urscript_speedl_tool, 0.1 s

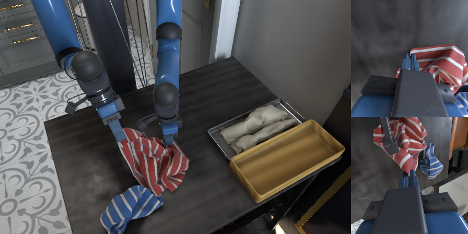R -168 636 477, 26 92 -29, 39 -38 -84, 6. L -30 777 560, 0 100 0, 22 0 -97, 4. Base. Camera 790, 0 76 65, 100 1 0

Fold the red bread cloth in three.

speedl(in_tool([0.000, 0.000, 0.000, 0.00, 0.00, 0.00]), a=5) # right
rq_move(238) # right
speedl(in_tool([0.000, 0.000, 0.000, 0.00, 0.00, 0.00]), a=5) # left
rq_move(240) # left
set_base([0.000, 0.000, 0.00])
